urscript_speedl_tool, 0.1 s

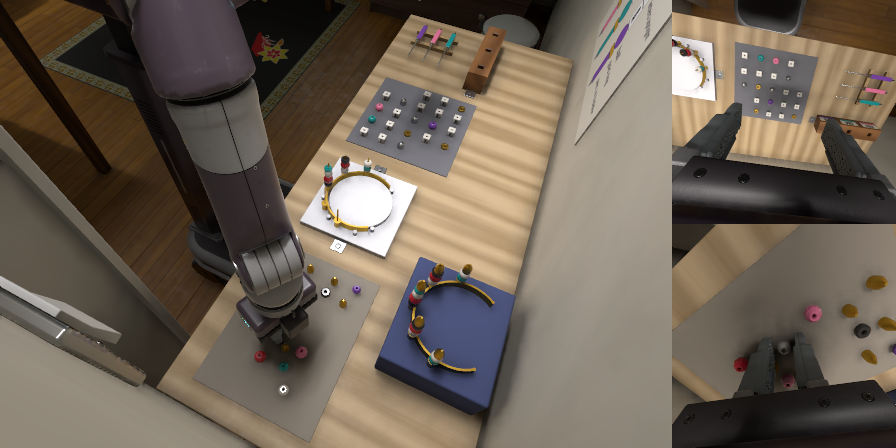R -63 601 201, -1 100 0, 75 0 66, 25. L 157 336 706, 0 100 0, 45 0 90, 94. Base. Camera 1398, 2 84 54, 100 -3 0

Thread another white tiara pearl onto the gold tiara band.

speedl(in_tool([0.002, -0.002, 0.006, -0.01, 0.03, 0.00]), a=5) # right
rq_move(230) # right
speedl(in_tool([0.000, 0.000, 0.000, 0.00, 0.00, 0.00]), a=5) # left
rq_move(0) # left
set_base([0.000, 0.000, 0.00])
